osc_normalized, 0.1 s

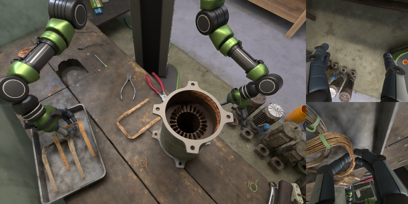R 634 -187 788, -34 20 -92, -83 -52 20, 5, tips 0 -23 145, 12 0 144, -12 0 144. L 446 458 665, 37 -5 -93, -48 -86 -15, 126, tips 0 75 145, 12 -74 147, -12 -74 147. Camera 845 159 1403, -50 -7 -87, -17 99 1

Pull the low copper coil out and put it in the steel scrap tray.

[0.006, -0.004, 0.028, 0.000, 0.000, 0.000, 0.85, 0.000, -0.011, 0.002, 0.000, 0.012, 0.002, 0.000, 0.012, 0.002, 0.000, 0.000, 0.000, 0.000, 0.000, 0.000, -1.00, 0.000, 0.000, 0.000, 0.000, 0.000, 0.000, 0.000, 0.000, 0.000]
